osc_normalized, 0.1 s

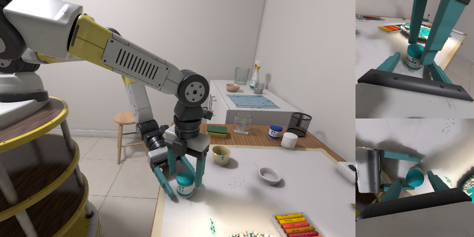R 769 -150 813, 0 0 -100, 87 -50 0, 75. L 766 -145 772, 57 -77 -28, -81 -59 -1, 85. Camera 762 -544 1178, -4 91 -42, 100 5 2

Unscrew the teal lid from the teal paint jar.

[0.000, 0.000, 0.000, 0.000, 0.000, 0.000, -0.36, 0.011, -0.015, -0.002, 0.000, 0.000, 0.000, -0.55]
